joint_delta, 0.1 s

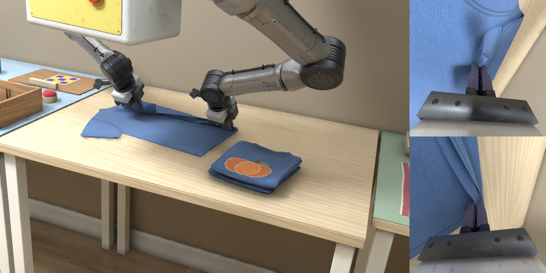R joints 54 32 -107 110 10 -72 9, 427 -104 807, 57 3 -82, 82 5 57, 4. L joints 56 43 -119 124 1 -79 23, 345 187 816, 57 3 -82, 82 5 57, 4. Torso joints 502. Base. Camera -785 -737 1325, 80 46 -38, 53 -85 8

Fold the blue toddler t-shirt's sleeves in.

R497499499497496502501496 L490497498490490504504497 B500500500
